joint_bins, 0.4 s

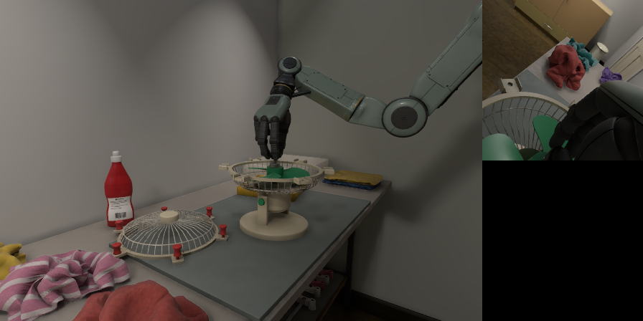R joints 11 28 91 39 -111 -68, 627 18 229, 0 -1 -100, 27 96 -1, 25, tips 20 33 149, 31 76 150, 8 78 150, -13 52 68. Torso joints 712. Base. Camera 482 812 347, 29 -94 -17, -96 -29 0

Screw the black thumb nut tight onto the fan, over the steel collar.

128 127 127 128 129 127 23 128 128 128 128 128 128 128 128 128 128 128 128 128 128 128 128
